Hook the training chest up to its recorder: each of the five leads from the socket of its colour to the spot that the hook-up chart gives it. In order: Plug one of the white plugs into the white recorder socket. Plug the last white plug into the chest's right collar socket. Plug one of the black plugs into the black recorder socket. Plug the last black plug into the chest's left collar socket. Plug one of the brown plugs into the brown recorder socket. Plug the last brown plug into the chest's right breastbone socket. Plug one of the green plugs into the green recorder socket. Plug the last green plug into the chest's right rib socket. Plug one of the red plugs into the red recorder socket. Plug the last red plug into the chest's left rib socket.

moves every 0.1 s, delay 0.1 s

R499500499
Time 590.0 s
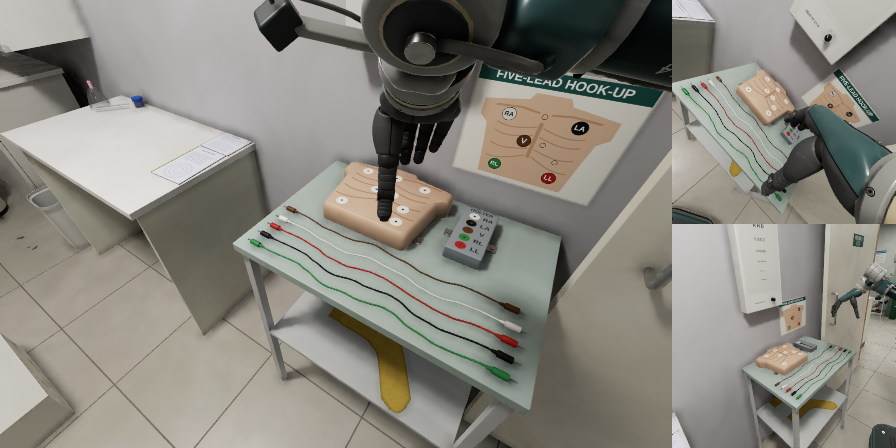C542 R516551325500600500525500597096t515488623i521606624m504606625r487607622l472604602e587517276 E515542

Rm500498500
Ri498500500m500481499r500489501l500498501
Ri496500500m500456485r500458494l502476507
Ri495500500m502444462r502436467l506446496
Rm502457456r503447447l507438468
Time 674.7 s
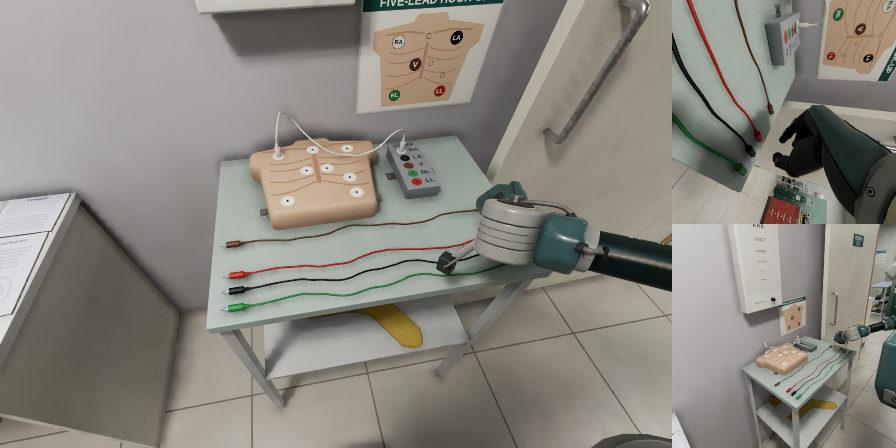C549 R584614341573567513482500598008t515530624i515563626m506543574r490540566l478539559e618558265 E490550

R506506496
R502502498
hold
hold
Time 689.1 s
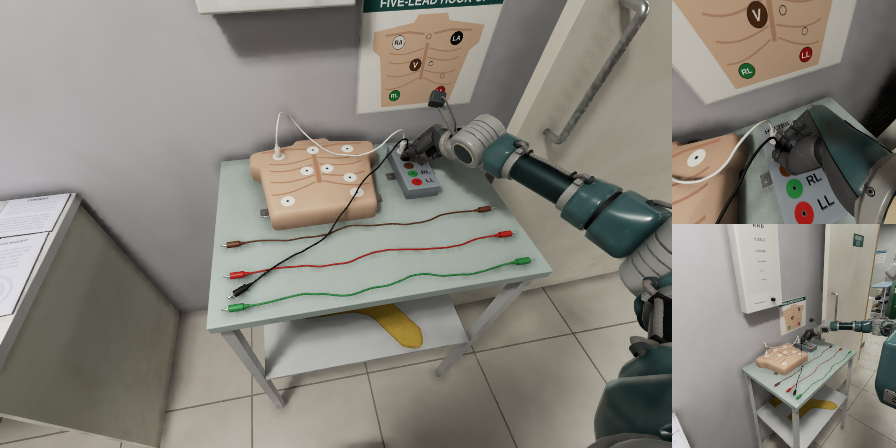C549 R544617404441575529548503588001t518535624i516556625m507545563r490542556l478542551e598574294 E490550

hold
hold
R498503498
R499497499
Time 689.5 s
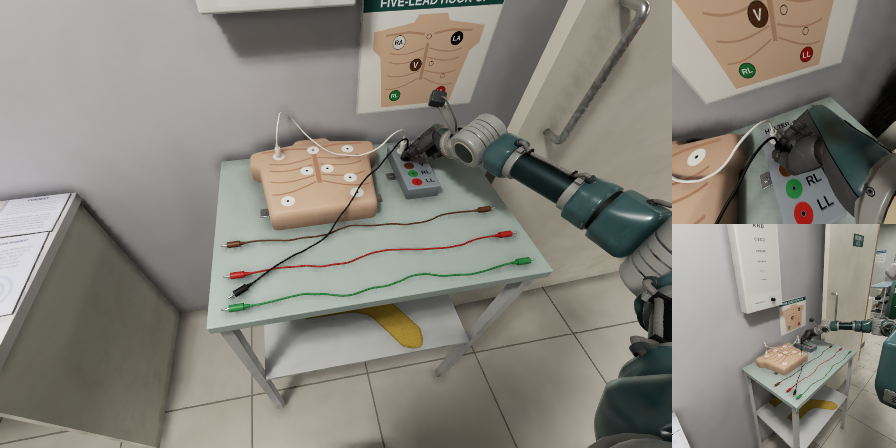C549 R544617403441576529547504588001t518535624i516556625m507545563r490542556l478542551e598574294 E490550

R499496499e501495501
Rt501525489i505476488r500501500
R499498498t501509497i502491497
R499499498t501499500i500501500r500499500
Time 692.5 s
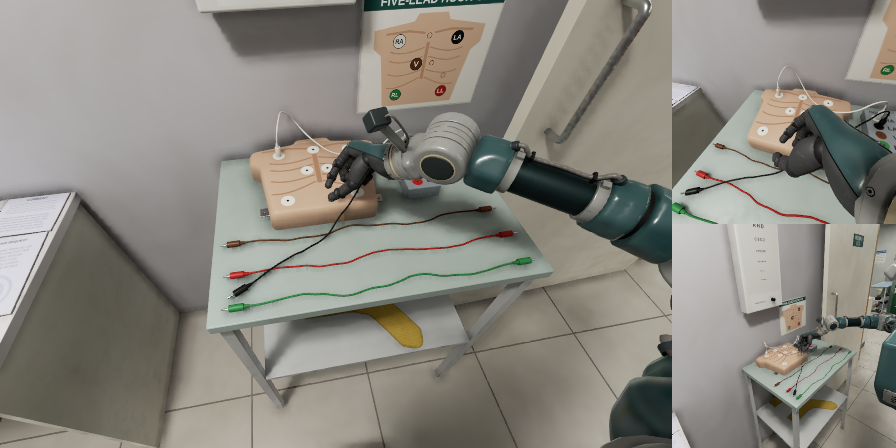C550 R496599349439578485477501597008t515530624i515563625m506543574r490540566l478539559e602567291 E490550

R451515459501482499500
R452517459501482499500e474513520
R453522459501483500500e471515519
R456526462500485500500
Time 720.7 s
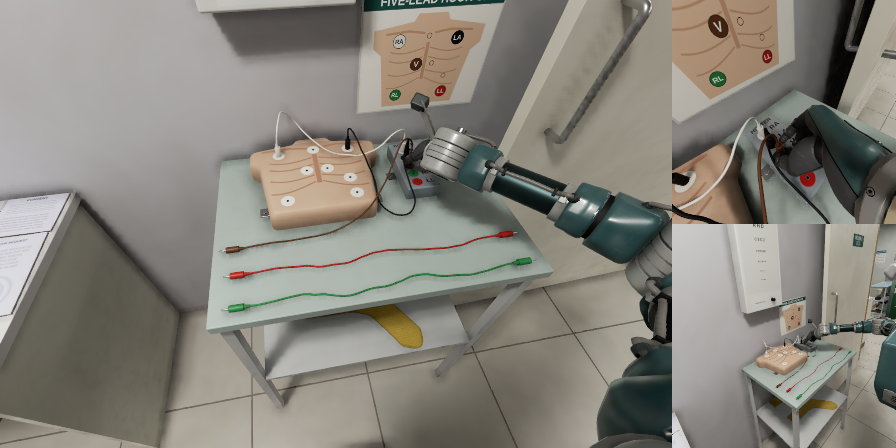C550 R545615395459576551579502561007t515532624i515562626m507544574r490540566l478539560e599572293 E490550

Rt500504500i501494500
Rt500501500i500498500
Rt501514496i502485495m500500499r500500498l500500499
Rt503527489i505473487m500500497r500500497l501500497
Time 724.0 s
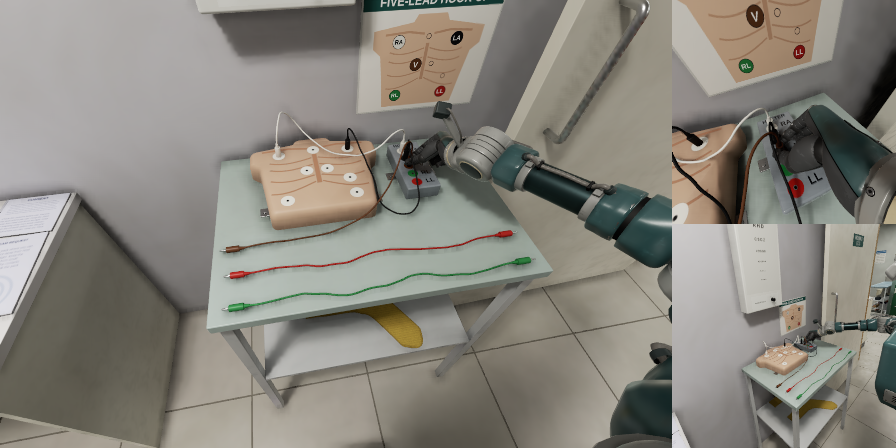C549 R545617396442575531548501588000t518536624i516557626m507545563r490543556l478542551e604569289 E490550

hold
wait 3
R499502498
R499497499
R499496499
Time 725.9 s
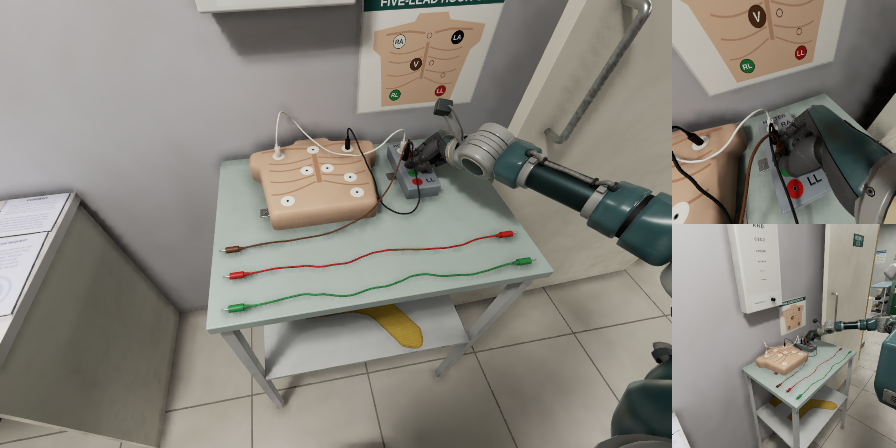C550 R545616396442576530547501588008t515530624i516563625m506543574r490540565l478539560e604569288 E490550

R507474494
R507465491500499500500
R497457483500497500500
R484455476500495499500
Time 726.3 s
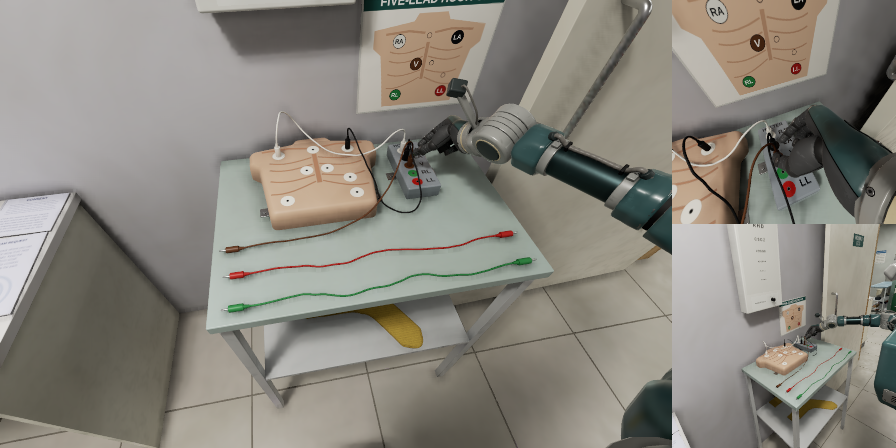C550 R548605393442576530547501588008t515530624i516563625m506543574r490540566l478539560e607564286 E490550

R467467471500493499500
R453483470500490499500
R445496470500489499500
R444500471500489499500e491502512
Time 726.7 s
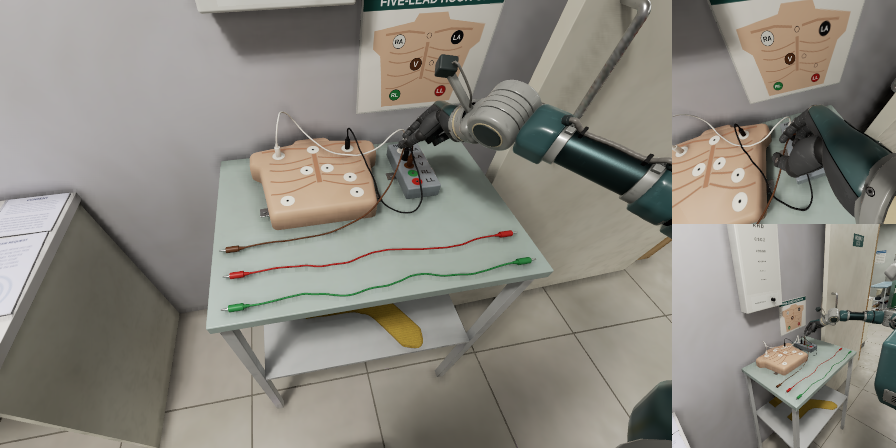C550 R533593381440576523536501593008t515530624i516563625m506543574r490540566l478539560e608560284 E490550

R444502471500489500500e488503515
R444502471500489500500e486503517
R444503471500489499500
R445502471500489499500
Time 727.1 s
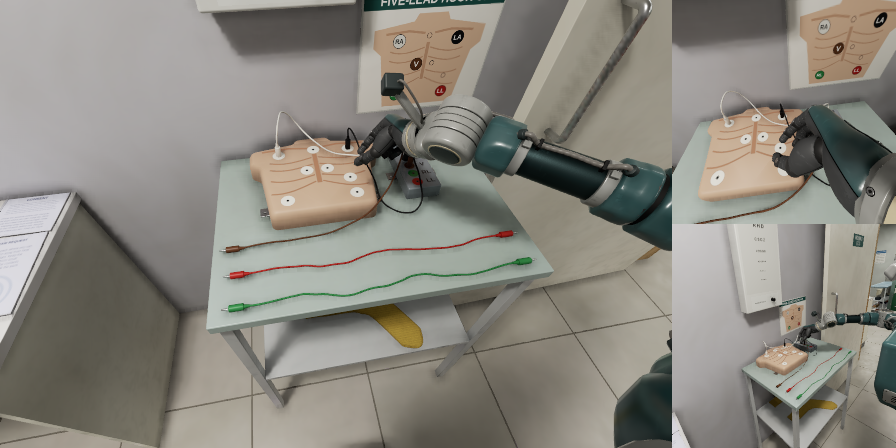C550 R509594369437577513521500598008t515530624i516563625m506543574r490540566l478539560e604562291 E490550

R445504471500489499500
R445506471500489499500e473508523
R444509472500489499500e472508523
R445512472500490499500e470510522
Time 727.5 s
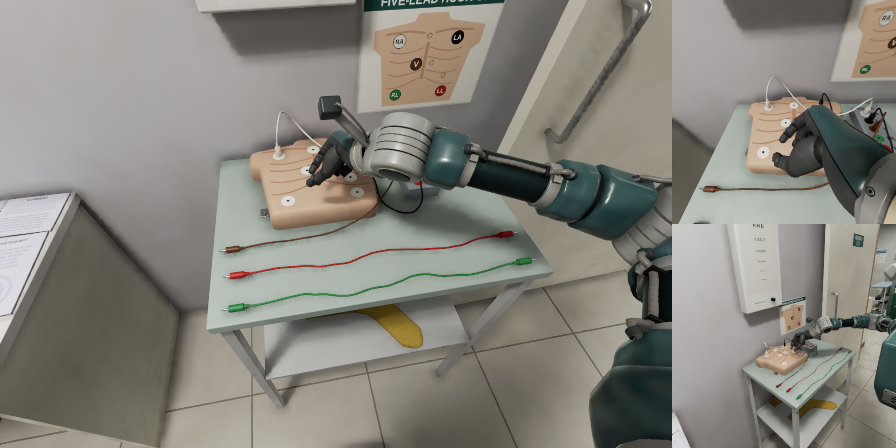C550 R486596357438578503506500600008t515530624i516563625m506543574r490540566l478539560e594565300 E490550

R447518472500490500500e469514519
R449523473500489500500
R452530476500490499500
R456534478500492499500
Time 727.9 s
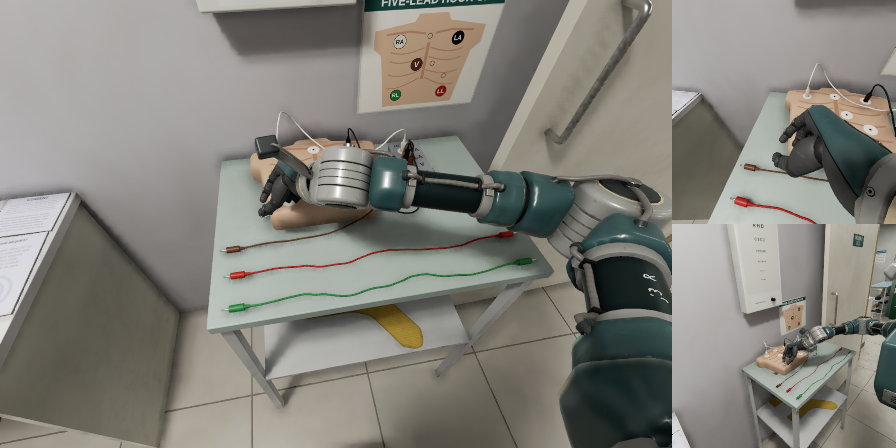C550 R465605346438578494490500600008t515530624i516563625m506543574r490540566l478539560e580571309 E490550

R465534481500495500500
R474528485e479519502
R483520490501499500500
R489513494
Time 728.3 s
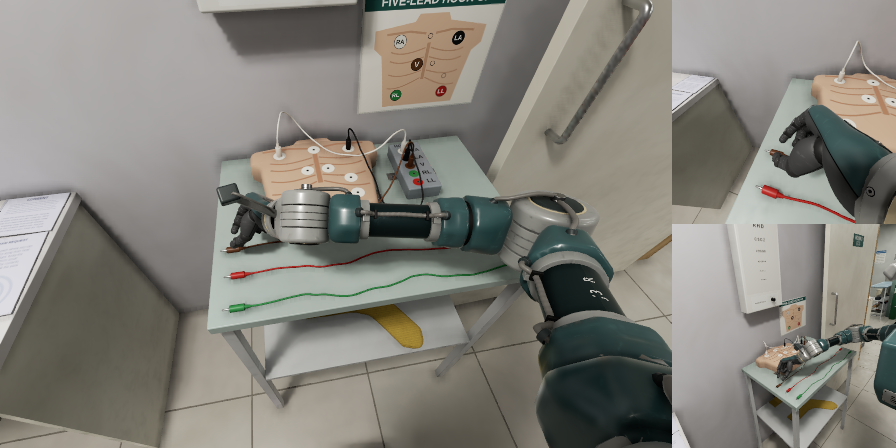C550 R451618339439579490484500599008t515530624i516563625m506543574r490540566l478539560e568581311 E490550

R495507496500500500500
R498503498
hold
hold
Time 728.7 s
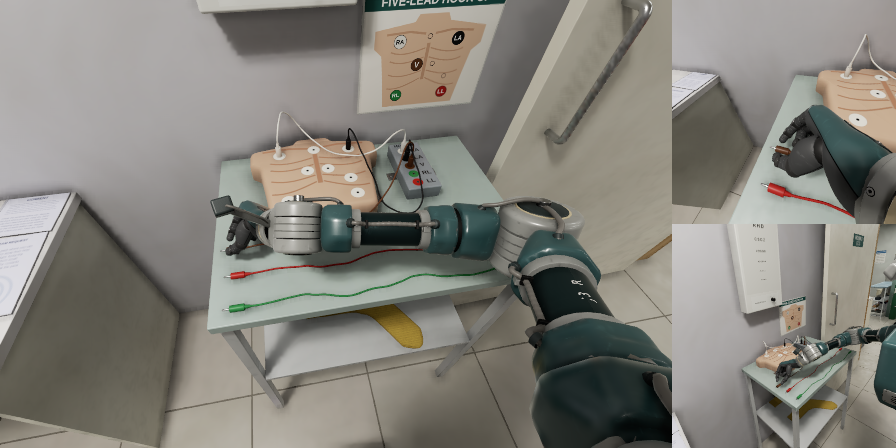C550 R449621338439579490483500599008t515530624i516563625m506543574r490540566l478539560e565583311 E490550

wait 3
R499504502
R499510505501500499500
R500514504
R500514502
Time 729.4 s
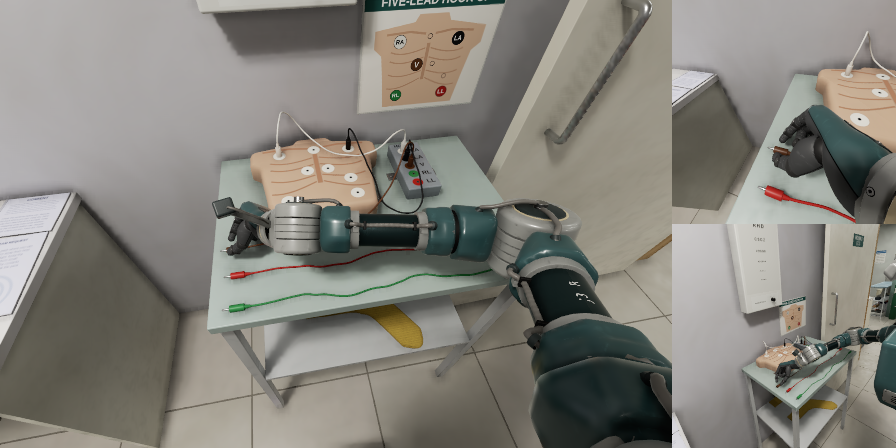C550 R449624340440579490483500599008t515530624i516563625m506543574r490540566l478539560e565584311 E490550

R500511500
R499508499t500502500i500498500
R499505499t500504500i500496500
Ri500496500
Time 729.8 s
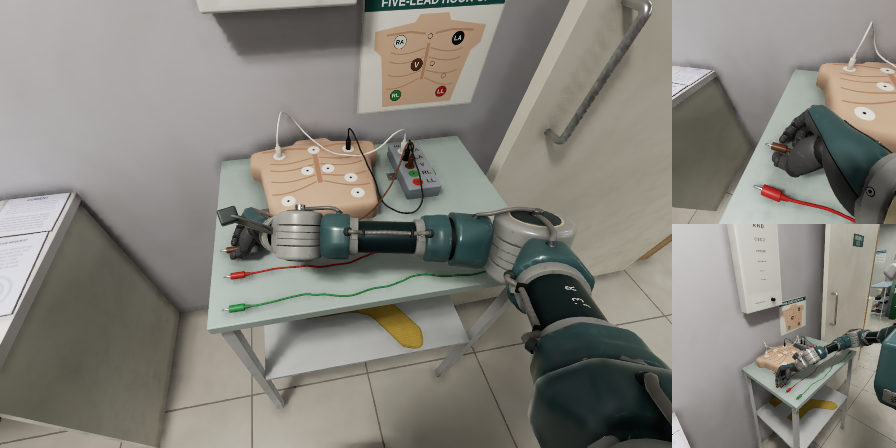C550 R449628340440579490483499599006t516531624i516562625m506543574r490540566l478539560e565587310 E490550

Rt498504500i500495500
Rt498504500i500495500
Rt498504500i500495500
Rt498501499i500498499
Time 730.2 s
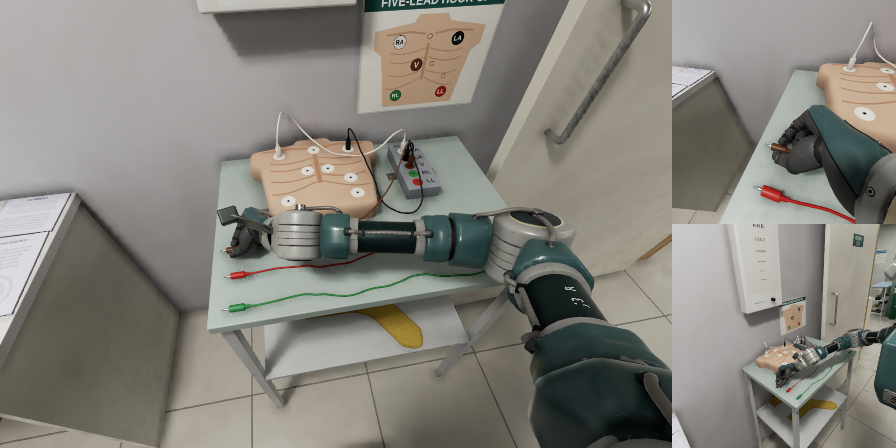C550 R449628340440579491483499599003t516534625i516559626m506543574r490540566l478539560e565587310 E490550

Rt499505498i501494498m500500499r500500499l501500499
Rt500510496i502490496m500500497r500500497l501500497
Rt500512496i502489496
Rm500500497r500500497
Rm500500497r500500497l501501497
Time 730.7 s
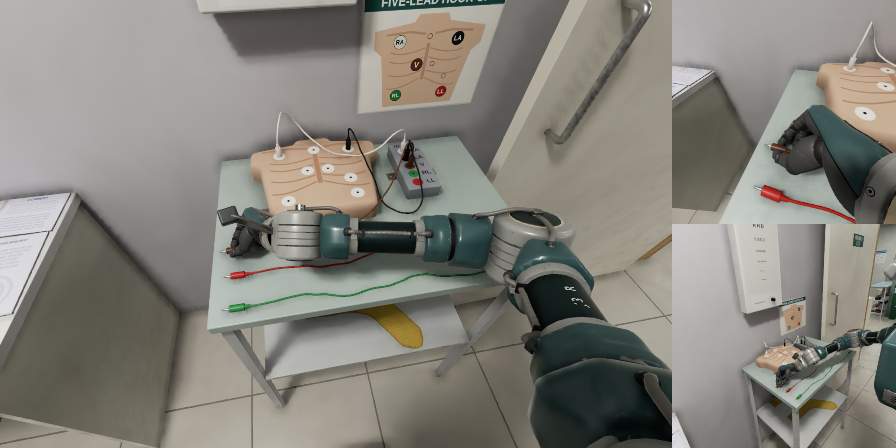C550 R449628340440579490483499599000t517535624i516557625m506544572r490540563l479539558e565587310 E490550

R500500499m500500497
R500495498m500500497r500500497
R500487499m500500497r500501497l500500498e501490504
R500478499t500507498i501493498m500500497l500500498e502486506
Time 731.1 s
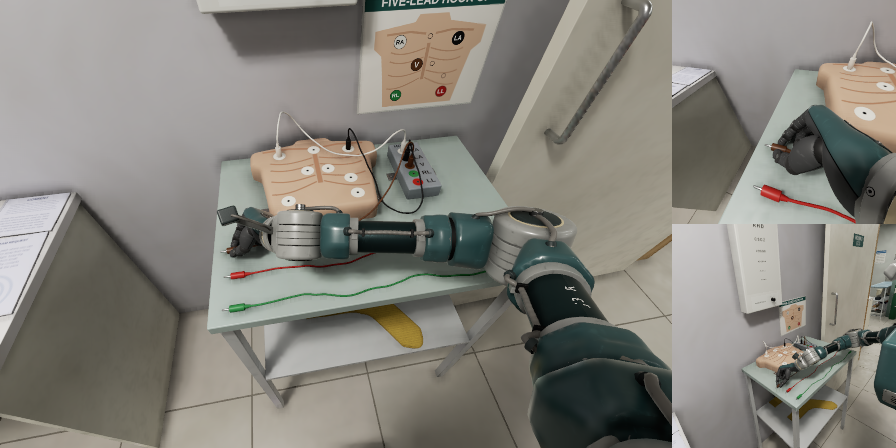C550 R449627340440579490483500599000t516535624i516557625m506544568r490540560l479540555e565586310 E490550

R504471499504500501500t500504499i501496499m500500497e507485504
R510466500509499502500i500496499r500501499l500501499
R522469504515499502500m500501500r500501500l500501500
R534477508519500503500m500500501r500501501
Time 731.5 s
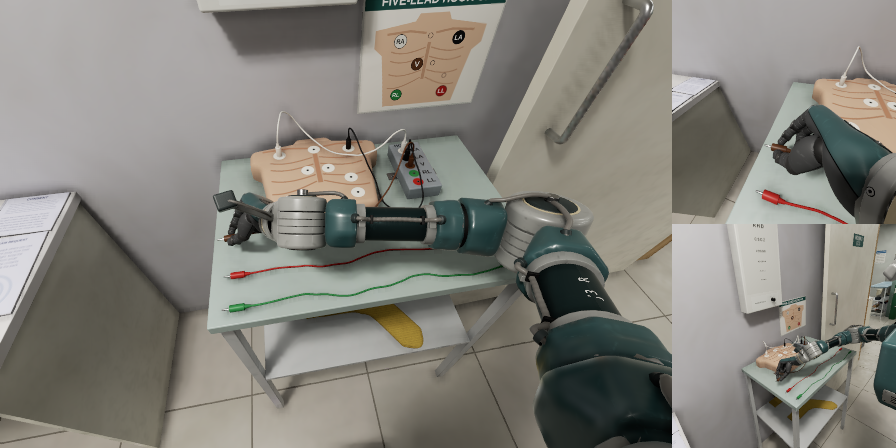C550 R452616340439579495483493598001t516535624i516558626m506544565r490541558l479540553e568580311 E490550

R543487511520500504500t500505499i501494498r500500501
R546495511521500505500m500500501e546507468
R546500512521500505500t500506499i501493498e544509464
R544503513520500504500t501508498i501493498m500500499r500500499l500500499e538511462
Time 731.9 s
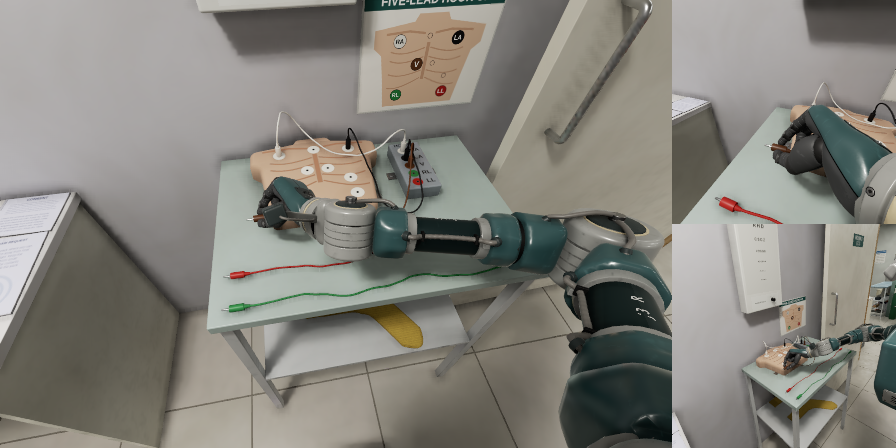C550 R468609346435574517484465592001t516534624i516557625m506544566r490542559l478541553e585582302 E490550

R536509513516500503500t501509497i501492497m500501498r500501498l500501499e527512468
R526513513511500502500t501510497i502491497l500501498e516512476
R513514510t501511496i502489496m500501498
R504512506502500500500t501509497i502491497r500501499
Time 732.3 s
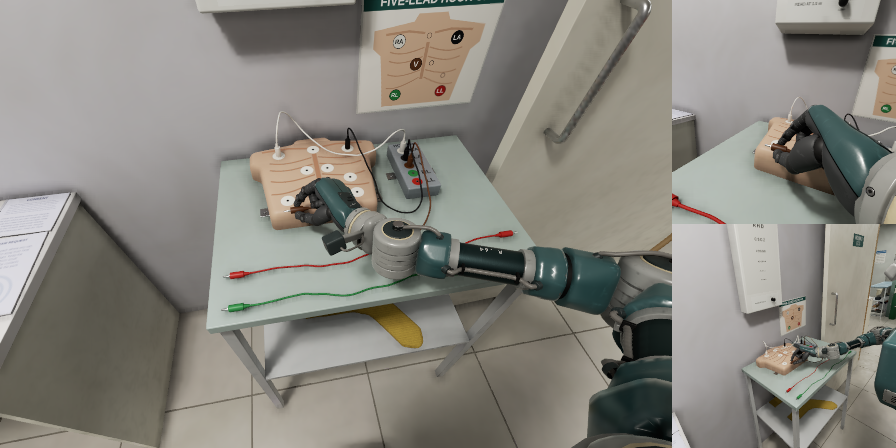C550 R483612352432565533486444582001t516535624i516557625m506545565r490542557l478541552e597586289 E490550

R499507503t501508498i501492498
R498503500t500504499i500496499
Rm500499502r500499501l501499501
Rr500499502l501499502
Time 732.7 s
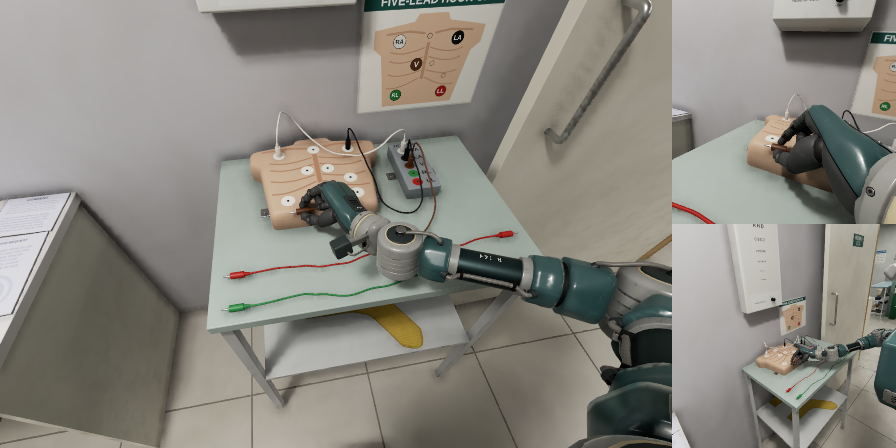C550 R484615354432565534486443581002t516535624i516557626m507545563r490543556l478542551e597588287 E490550

Rm500499503
hold
hold
R499501502t501503499m500500501r500499501l500500501
R499502504m500500501
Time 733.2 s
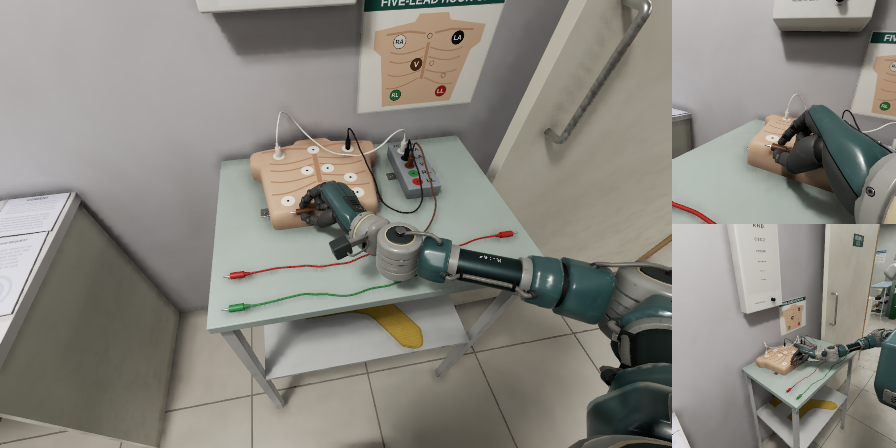C550 R484615354432565534486443581001t516535624i516558626m507544566r490542558l479541553e596589287 E490550

R499503504r500499502l500500501
R499503502t500504499i500497499m500500501
R500503501
R500504502
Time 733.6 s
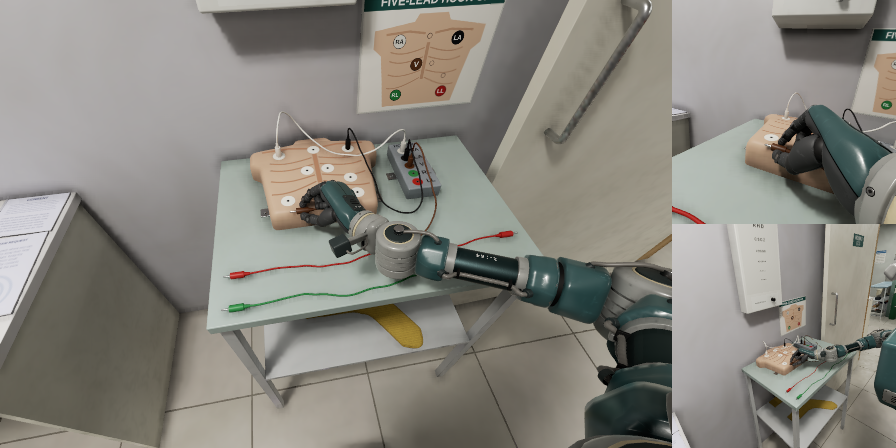C550 R484616356432565534486443581002t517534624i516557626m507544567r490541560l478541554e596589288 E490550

R500505503
R500505503
Rl500500501
R501505503t498505499
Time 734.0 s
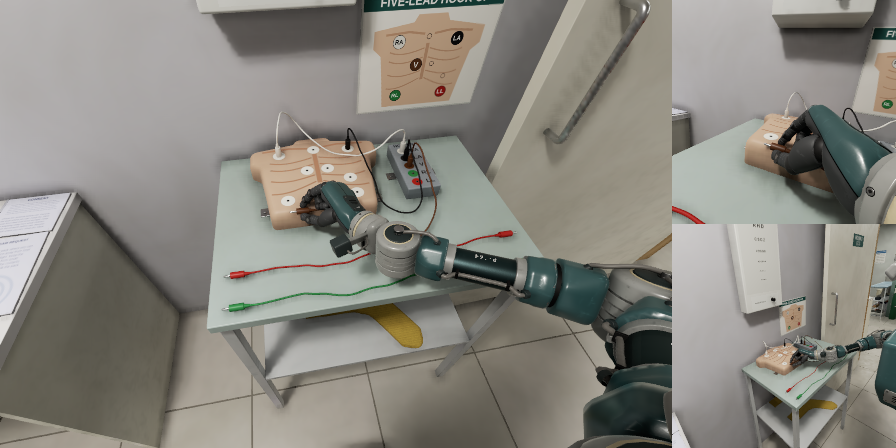C549 R484617357431564534486442580003t518533625i516557625m507544568r490541560l478541554e595590288 E490550

hold
Rm500500501
hold
hold
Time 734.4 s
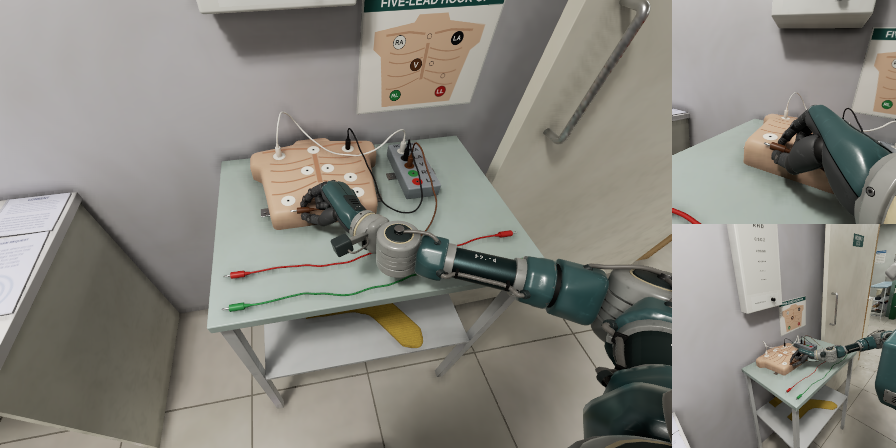C549 R485617357431564534486442580003t517533625i516557625m507544569r490541561l478541555e595590288 E490550

hold
R500501499t498509498i501493498
R500495496t499512496i502490496m500500497r499501498l501500498
R500484493500501498500i502489496r499500497
R500474492501500494500t500510497i502490497m500500497r500501497
